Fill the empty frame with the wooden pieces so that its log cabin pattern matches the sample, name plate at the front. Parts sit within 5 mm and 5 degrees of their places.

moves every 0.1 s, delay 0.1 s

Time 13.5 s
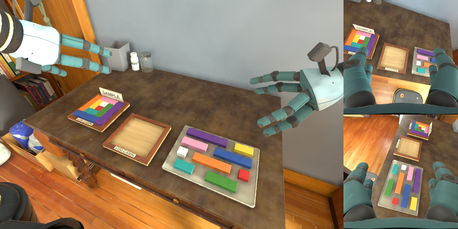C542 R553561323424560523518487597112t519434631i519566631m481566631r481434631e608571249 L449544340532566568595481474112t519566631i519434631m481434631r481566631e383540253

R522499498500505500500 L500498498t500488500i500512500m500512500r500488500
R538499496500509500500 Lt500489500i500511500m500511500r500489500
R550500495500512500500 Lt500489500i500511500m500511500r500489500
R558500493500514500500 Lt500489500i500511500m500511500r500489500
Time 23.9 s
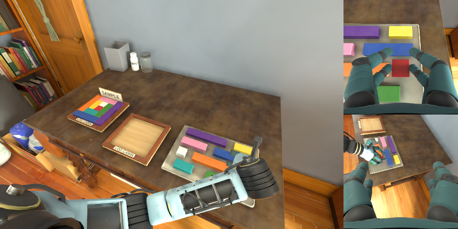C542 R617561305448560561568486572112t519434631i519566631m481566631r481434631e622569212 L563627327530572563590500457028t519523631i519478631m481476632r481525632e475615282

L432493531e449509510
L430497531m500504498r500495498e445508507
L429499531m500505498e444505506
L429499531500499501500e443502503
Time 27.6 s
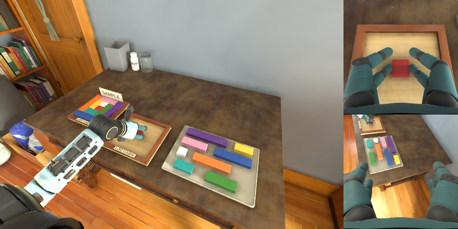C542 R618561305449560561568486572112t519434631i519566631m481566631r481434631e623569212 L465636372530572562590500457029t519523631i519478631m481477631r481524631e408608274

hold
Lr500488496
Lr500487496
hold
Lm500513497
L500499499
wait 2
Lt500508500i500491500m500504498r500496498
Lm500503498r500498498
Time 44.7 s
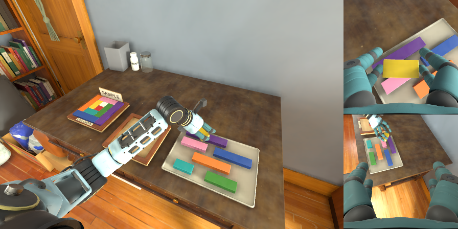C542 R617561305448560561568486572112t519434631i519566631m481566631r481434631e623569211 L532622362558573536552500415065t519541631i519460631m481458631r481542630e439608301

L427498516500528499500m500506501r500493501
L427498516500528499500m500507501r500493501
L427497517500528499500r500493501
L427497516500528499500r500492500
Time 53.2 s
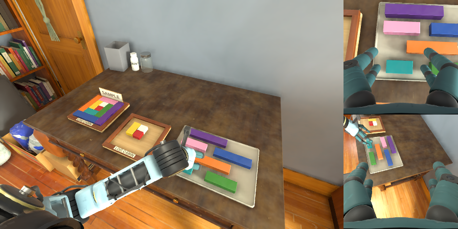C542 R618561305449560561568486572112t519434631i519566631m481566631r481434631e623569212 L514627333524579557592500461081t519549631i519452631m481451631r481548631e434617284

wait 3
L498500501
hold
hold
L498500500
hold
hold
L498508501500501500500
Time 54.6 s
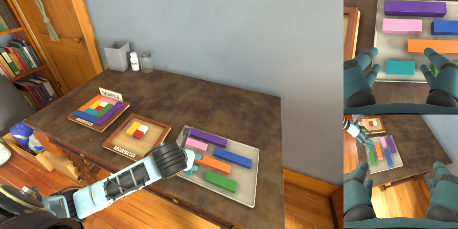C542 R618561305449560561568486572112t519434631i519566631m481566631r481434631e623569212 L513631334525579556591500460081t519549631i519452631m481451631r481548631e431617284

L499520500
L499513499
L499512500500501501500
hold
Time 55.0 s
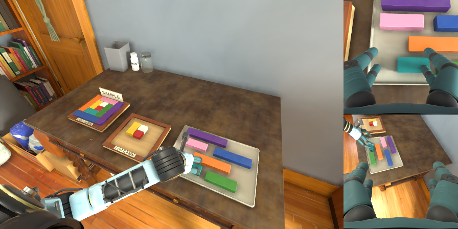C542 R618560305449560561568486572112t519434631i519566631m481566631r481434631e623569212 L513635335527578556591498459081t519549631i519452631m481451631r481548630e429617282

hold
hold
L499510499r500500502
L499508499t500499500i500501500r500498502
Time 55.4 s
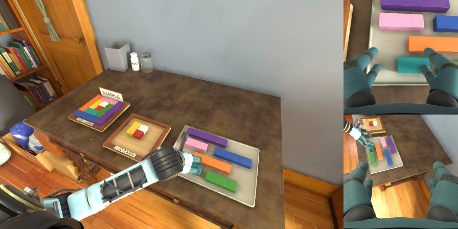C542 R618561306449560561568486572112t519434631i519566631m481566631r481434631e623569213 L514635335529578556591496458081t519549631i519452631m481451631r481548630e429617282

L499500499t500495500i500507500m500506500r500492501
L500490499t500491500i500513500m500512500r500486501
L505479498t500499500i500499500m500501500r500499501
L511469497t500503500i500496500r500500501e523499515
L518473496r500505500e528500515
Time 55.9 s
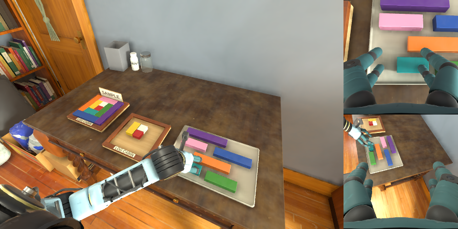C542 R618561306448560561568486572112t519434631i519566631m481566631r481434631e623569212 L514634335527579555591498458067t519543631i519460631m481458631r481542631e430617282

L522483495501501501500e528500512
L518493496
hold
L504499498
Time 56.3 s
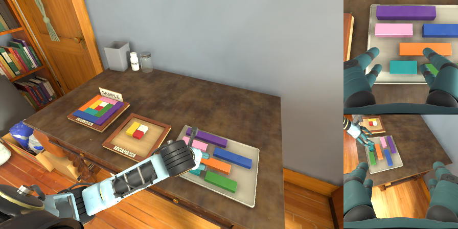C542 R618561305449560561568486572112t519434631i519566631m481566631r481434631e623569212 L519627333526578556590500457077t519547631i519454631m481454631r481546631e438617286

hold
hold
hold
L499508500
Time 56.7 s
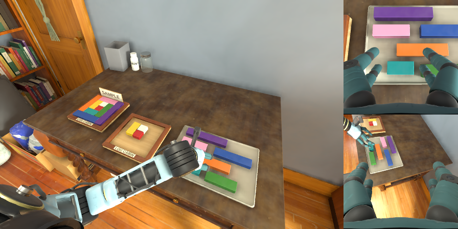C542 R618561305449560561568486572112t519434631i519566631m481566631r481434631e623569212 L521627333527578556590500457077t519547631i519454631m481454631r481546631e439617286

L499516500
L498524500
L498526499
L498524499
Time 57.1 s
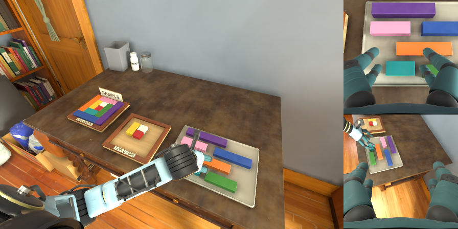C542 R618561305449560561568486572112t519434631i519566631m481566631r481434631e623569212 L521632333526578556590500457077t519547631i519454631m481454631r481546631e438618285

L499520499
L499513499
hold
hold
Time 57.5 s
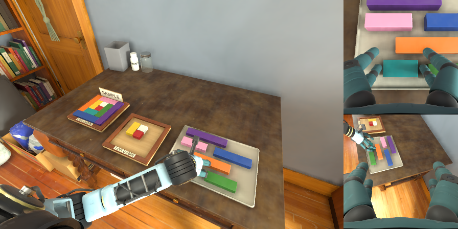C542 R618561305449560561568486572112t519434631i519566631m481566631r481434631e623569212 L521638333527578556590500457077t519547631i519454631m481454631r481546631e436618283

hold
hold
Lt500495500i500505500m500504500r500495500
L498501499
Lt500495500i500505500m500504500
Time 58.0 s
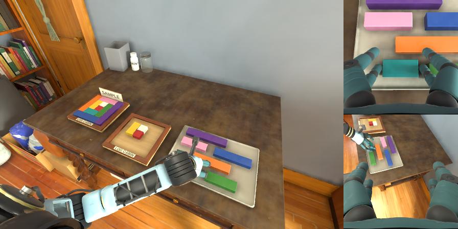C542 R618561305449560561568486572112t519434631i519566631m481566631r481434631e623569212 L521638333527578556590500457073t519545631i519456631m481455631r481545631e436618282

Lt500499500i500502500m500501500r500499500
L499500500t500493500i500511500m500511500r500489500
L499498500t500485498i500523497m500523497r500477497
L499488500t500481498i500528495m500530495r500470495e503498507
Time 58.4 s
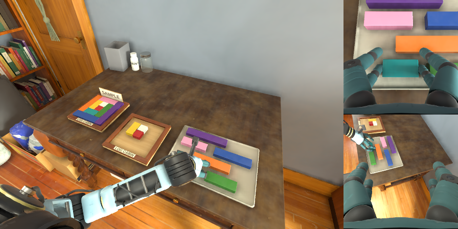C542 R618561305449560561568486572112t519434631i519566631m481566631r481434631e623569212 L520638333527578556590500457059t519539631i519463631m481458631r481541631e436618282

L497475501t500505500i500492500m500501499r500499499e505497510
L488460504m500501500e502494514
L476452509r500499500e495492515
L459459516500499500500m500503500e478489511
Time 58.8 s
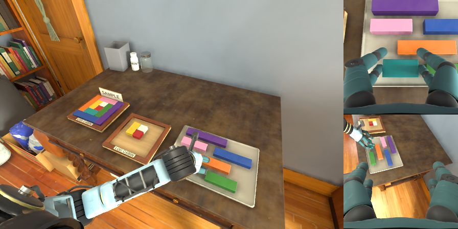C542 R618561305448560561568486572112t519434631i519566631m481566631r481434631e623569212 L519631333527578556590500457057t519538631i519465631m481457631r481542631e436618284

L445472522e460486504
L434485526m500504500r500497500
L429494528m500504500r500496500
L428498528
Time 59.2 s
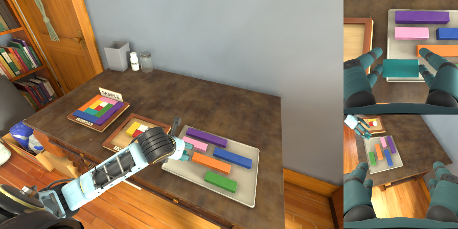C542 R617561305448560561568486572112t519434631i519566631m481566631r481434631e623569212 L503622340527579556591499458064t519540631i519460631m481458631r481543631e427614286

L430502528m500505500
L440509524r500495500
L452516518e466481478
L469515511m500506500r500494500
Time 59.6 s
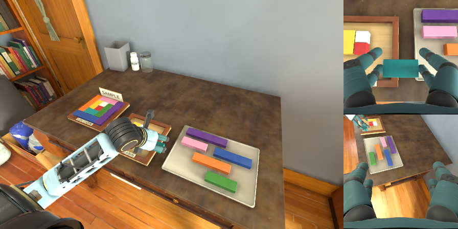C542 R618561305448560561568486572112t519434631i519566631m481566631r481434631e623569212 L484624348527579556590499457065t519540631i519460631m481458631r481542631e410607280

hold
L493504502r500494500
hold
Lm500507500r500493500
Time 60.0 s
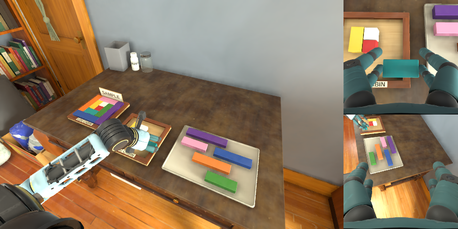C542 R618561305449560561568486572112t519434631i519566631m481566631r481434631e623569212 L478627350526578556591500458065t519540631i519460631m481458631r481542631e404604276

hold
hold
Lr500492500
Lm500507500
L500500499m500508500
Lr500492500
Lr500491500
hold
Lm500509500
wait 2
Lr500490499
Lm500510499 B500501500
B500503500
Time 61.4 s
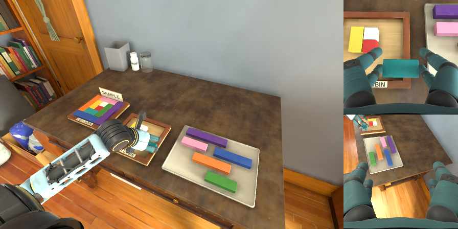C542 R618561305449560561568486572112t519434631i519566631m481566631r481434631e623569212 L478627350526578556591500458065t519540631i519460631m481458631r481541631e404604275

B501505500
B501507500
Lr500489500 B501508500
Lm500511500 B501509500
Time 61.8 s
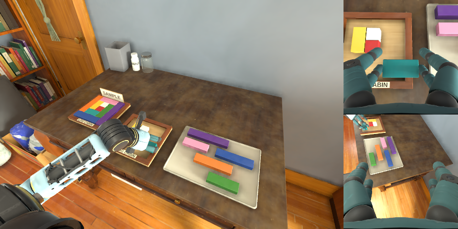C542 R618554308448560560568486572112t519434631i519566631m481566631r481434631e624562215 L478620352526578556591500459065t519540631i519460631m481458631r481542631e405597276

B502510500
B502510500
B502510500
Lm500512499 B502510500
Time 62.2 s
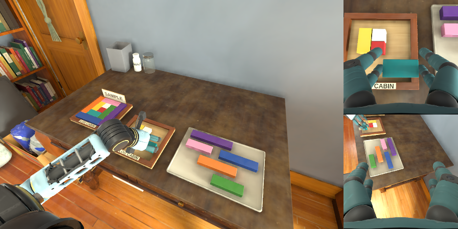C542 R616561304449560561569486571112t519434631i519566631m481566631r481434631e622570210 L477628350526578556591500458065t519540631i519460631m481458631r481542631e403605275

Lr500488499 B502511500
B501510500
B501510500
B501508500
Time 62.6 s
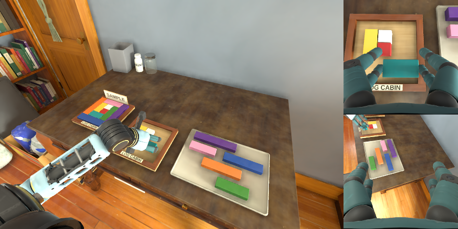C543 R615561306448560561568486572112t519434631i519566631m481566631r481434631e622569212 L476628351526578556591500458065t519540631i519460631m481459631r481542631e402604275

Lm500512499 B501507500
L500499499r500487499 B501505501
Lm500513499 B501504501
B501503500
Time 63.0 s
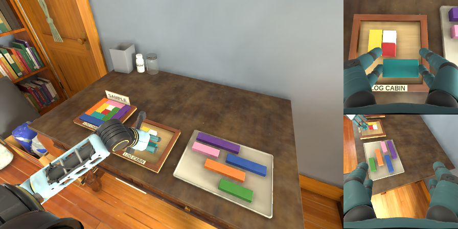C542 R614561307448560561568486572112t519434631i519566631m481566631r481434631e620569213 L475627352526578556591500458065t519540631i519460631m481459631r481541631e401604276

hold
B500501500
B500502500
Lm500514499r500486499 B500505500
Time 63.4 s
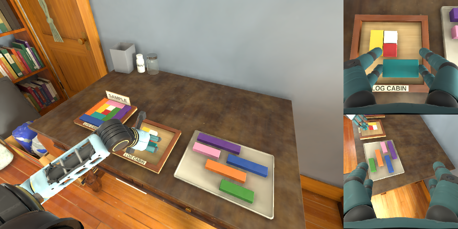C543 R616560304449560561569486571112t519434631i519566631m481566631r481434631e621568211 L477626350526578556591500458065t519540631i519460631m481459631r481541631e402603275

B501507500
B501508500
B502509500
B502510500
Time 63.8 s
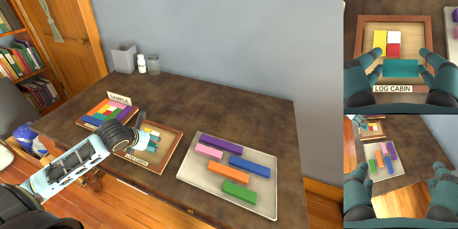C542 R616562309448560560568486572112t519434631i519566631m481566631r481434631e623570216 L476628353526578556591500459065t519540631i519460631m481459631r481541631e404605278

B502511500
Lr500485499 B501511500
Lm500515499 B501510500
B502510500
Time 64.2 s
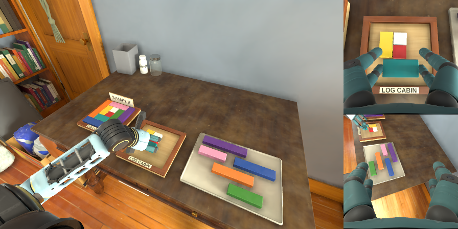C543 R616558308449560561569486572112t519434631i519566631m481566631r481434631e622566214 L477624353526578556591500458065t519540631i519460631m481459631r481541631e403601278

B502509500
B501508500
B501506501
B501505500
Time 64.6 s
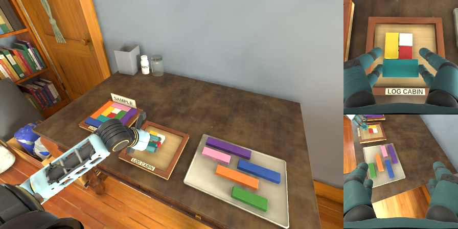C543 R618559308449561561569486572112t519434631i519566631m481566631r481434631e624567214 L479626353526578556591500458065t519540631i519460631m481459631r481541631e405602278

Lm500516499r500484499
hold
hold
L500508499
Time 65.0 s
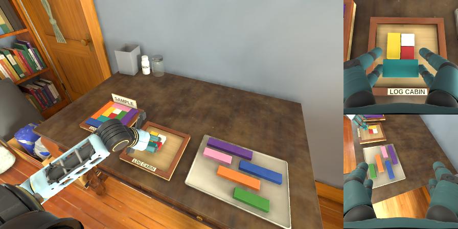C543 R618559308449561561569486572112t519434631i519566631m481566631r481434631e624567214 L479625353526578556591500458065t519540631i519460631m481459631r481541631e405602278

L499516500
L499521500
L499520501r500484498
L500516501
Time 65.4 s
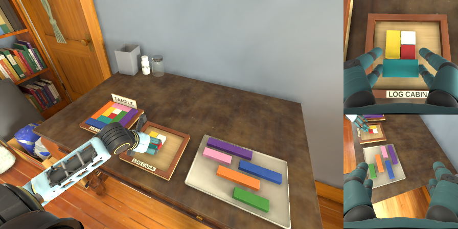C543 R618559308449560561569486572112t519434631i519566631m481566631r481434631e623567214 L478630353526578556591500458065t519540631i519460631m481459631r481541631e405603277

L501512502m500517498r500483498
L501509502
L501507501
hold
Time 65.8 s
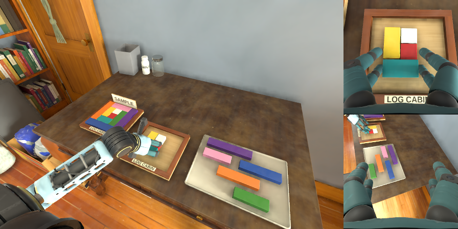C543 R618559308449560561569486572112t519434631i519566631m481566631r481434631e623567214 L479634354526578556591500458065t519540631i519460631m481459631r481541631e406604276

hold
hold
L499500499m500518498
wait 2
Lt500506501i500494501m500513500r500488500
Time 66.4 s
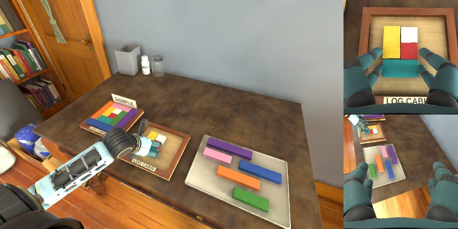C543 R618559308449560561569486572112t519434631i519566631m481566631r481434631e623567214 L479635354526578556591500458065t519540631i519460631m481459631r481541631e406604275

Lt500509500i500491500m500508500r500493500
Lm500507501r500494501
Lt500504500m500505501r500495501
Li500498500m500504501r500496501
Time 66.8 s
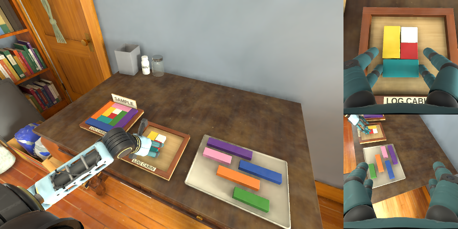C543 R618559308449560561569486572112t519434631i519566631m481566631r481434631e623567214 L479635354526578556591500458080t519548631i519452631m481458632r481542632e406604275

Lm500503500r500497500
Lm500502500r500499500
Lm500501500r500499500
Lm500499500r500501500
Lm500498500r500502500
Lm500497500r500503500
Lm500496500r500504500
Lm500495499r500504499
L499497499
L500484499500501500500r500502499
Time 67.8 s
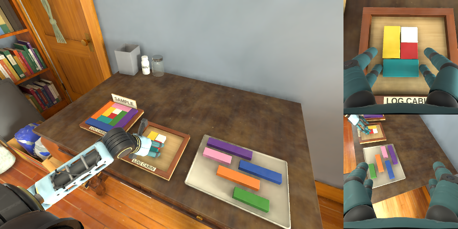C543 R618559308449560561569486572112t519434631i519566631m481566631r481434631e623567214 L479635354526578556591500458083t519549631i519451631m481454632r481547632e406604275

L502469498500502500500e498494513
L511458493501509499500r500501500e497490518
L521456487501516499500
L534464480501523498500
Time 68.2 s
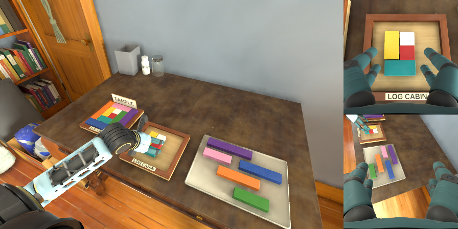C543 R618559308449560561569486572112t519434631i519566631m481566631r481434631e624567214 L480628353528578556590500456083t519549631i519451631m481451631r481549631e405603278

L544476475501526498500
L551487471501528498500
L554494469500528497500
L555498468500528497500
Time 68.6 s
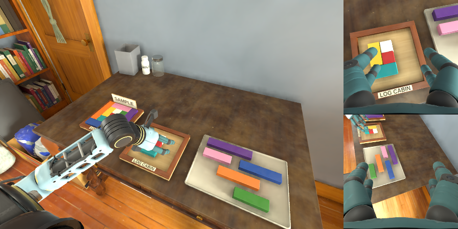C543 R618559308449560561569486572112t519434631i519566631m481566631r481434631e624567214 L492619347541577548576500436082t519549631i519451631m481451631r481549631e406602284

L556499467500528497500
L556500467501529497500
L556500467501529497500
L556500468501529497500
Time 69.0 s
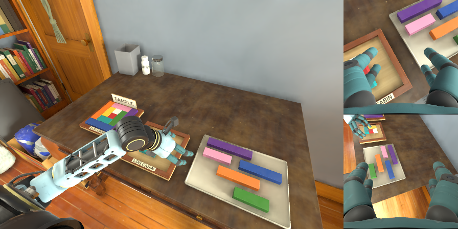C543 R618559308449560561569486572112t519434631i519566631m481566631r481434631e623567214 L509618337555576535555499416082t519549631i519451631m481451631r481549631e413604289

L556499468500529497500
L556500467500528497500
L556500467500528497500
L555500467501528497500
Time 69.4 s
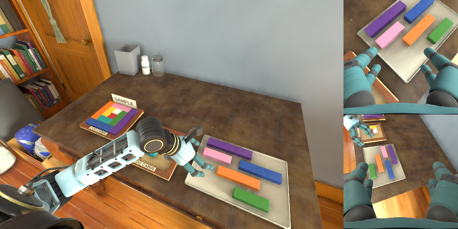C543 R618559308449561561569486572112t519434631i519566631m481566631r481434631e623567214 L526618328564575517528498404082t519549631i519451631m481451631r481549631e424607295

L555499467501529497500
L555499467501529497500
L555499467500529497500
L555499467500528497500
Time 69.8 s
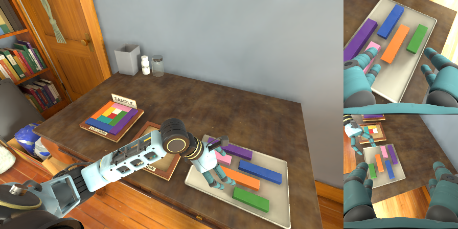C543 R618559308449560561569486571112t519434631i519566631m481566631r481434631e623567214 L543619318568573498499499400082t519549631i519451631m481451631r481549631e437609300

L554499468500528497500
L550500470501525497500
L543499474501522497500
L530499482501515498500
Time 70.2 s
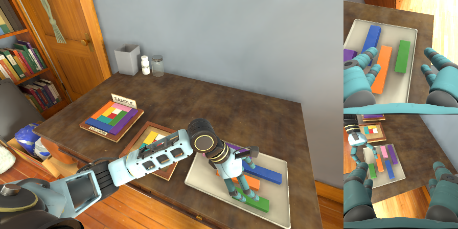C543 R618559308449560561569486571112t519434631i519566631m481566631r481434631e623567214 L559619308567571479471499404082t519549631i519451631m481451631r481549631e453608303

L517499489500509498500
hold
L501500498
hold
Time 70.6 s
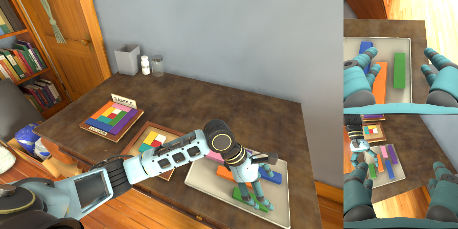C543 R618559308449560561569486572112t519434631i519566631m481566631r481434631e623567214 L566618303565570470458500409082t519549631i519451631m481451631r481549631e460606304

hold
L499503500t500495500i500506500m500506500r500494500
L499507500t500489500i500512500m500512500r500488500
L499510500t500489500i500512500m500512500r500488500
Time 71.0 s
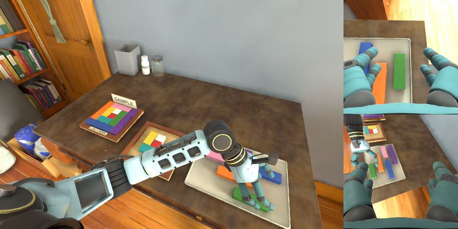C543 R618559308449560561569486572112t519434631i519566631m481566631r481434631e623567214 L567619303565570470458500409077t519547631i519453631m481454631r481547631e461606304

L499512500t500489500i500512500m500512500r500488500
L499512500t500489500i500512500m500511500r500488500
L500513500t500492499i500512499m500512499r500488499
L500512500t500496500i500504500m500504500r500496500
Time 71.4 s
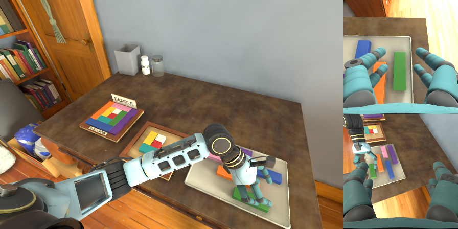C543 R618559308449560561569486572112t519434631i519566631m481566631r481434631e623567214 L567622303565570470458500409052t519534631i519466631m481466631r481534631e460607303

L500512500t500491498i500512497m500512497r500488497
L499512500t500499500i500499500m500499500r500501500
L499513500i500499500
L499513500r500504501
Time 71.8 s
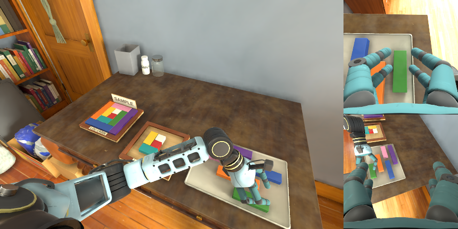C543 R618559308449560561569486572112t519434631i519566631m481566631r481434631e623567214 L567626303565570470458500409036t519527630i519475630m481475630r481525630e460608302

L499512500i500498501m500498501r500502501
L499512500
L499512500
L499513500
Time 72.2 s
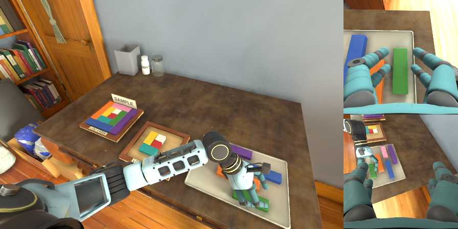C543 R618559308449560561569486572112t519434631i519566631m481566631r481434631e623567214 L567630304565570470458500409041t519529631i519472631m481471631r481529631e459609301

L499512500
L499512500
L499512500
hold
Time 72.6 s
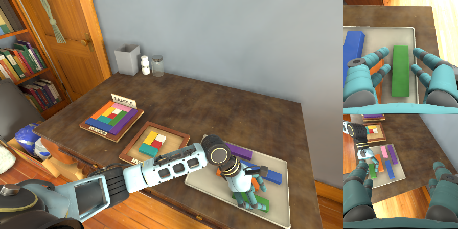C543 R618559308449560561569486572112t519434631i519566631m481566631r481434631e623567214 L567634304565570470458500409041t519529631i519471631m481471631r481529631e459610300

L499505499
hold
hold
hold
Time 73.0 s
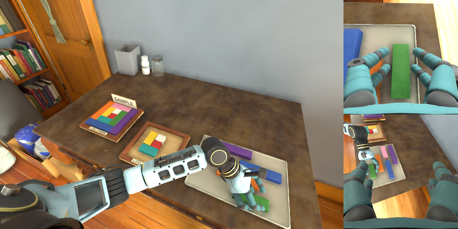C543 R618559308449560561569486572112t519434631i519566631m481566631r481434631e623567214 L567636304565570470458500409041t519529631i519471631m481471631r481529631e459610299

hold
hold
hold
L498499500
hold
L498499500500501500500
L498499500
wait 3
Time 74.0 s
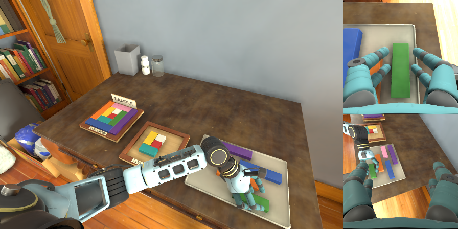C543 R618559308449560561569486572112t519434631i519566631m481566631r481434631e623567214 L567636304565570470457500410041t519529631i519471631m481471631r481529631e459610299

Lt500495500i500505500m500505500r500495500
L500499499
Li500505500m500505500r500495500
Lt500497500i500506499m500506499r500494499
Lt500490497i500518494m500518494r500482494
